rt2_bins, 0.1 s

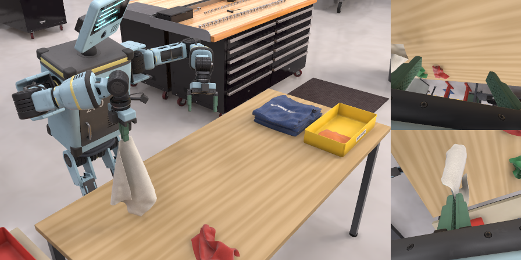R 504 -199 399, -1 0 -100, 99 -14 -1, 3. L 420 303 280, 35 -42 -84, 56 81 -17, 110. Base. Camera 1522 -909 1138, -59 62 -51, 73 68 -2

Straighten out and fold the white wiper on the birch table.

0 128 133 131 128 128 114 242 127 127 128 127 126 124 0 128 128 128
